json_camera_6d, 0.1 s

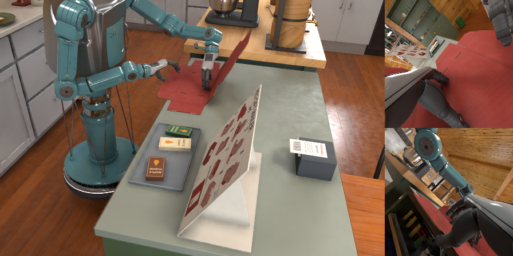R -98 -253 1660, 60 43 68, 66 -75 -11, 55, tips 16 11 125, 21 81 126, 4 81 125. L 72 -212 1623, 7 86 51, 22 -51 83, 96, tips 15 14 122, 21 -105 124, 4 -105 124. Base. Camera 739, 4 -83 -56
{"right": {"position": [-0.098, -0.253, 1.660], "rotation": [-0.459, -0.509, 0.728, 0.658, -0.746, -0.106], "gripper": 0.055, "thumb": [0.016, 0.011, 0.125], "index": [0.021, 0.081, 0.126], "middle": [0.004, 0.081, 0.125]}, "left": {"position": [0.072, -0.212, 1.623], "rotation": [-0.973, -0.054, 0.225, 0.220, -0.511, 0.831], "gripper": 0.096, "thumb": [0.015, 0.014, 0.122], "index": [0.021, -0.105, 0.124], "middle": [0.004, -0.105, 0.124]}, "base": [0.000, 0.000, 0.000]}

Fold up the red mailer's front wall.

{"right": {"position": [-0.085, -0.278, 1.642], "rotation": [-0.460, -0.506, 0.730, 0.697, -0.715, -0.057], "gripper": 0.046, "thumb": [0.016, 0.013, 0.125], "index": [0.021, 0.080, 0.126], "middle": [0.004, 0.080, 0.125]}, "left": {"position": [0.071, -0.202, 1.632], "rotation": [-0.973, -0.065, 0.220, 0.221, -0.524, 0.823], "gripper": 0.096, "thumb": [0.015, 0.012, 0.123], "index": [0.022, -0.106, 0.125], "middle": [0.004, -0.106, 0.126]}, "base": [0.000, 0.000, 0.000]}
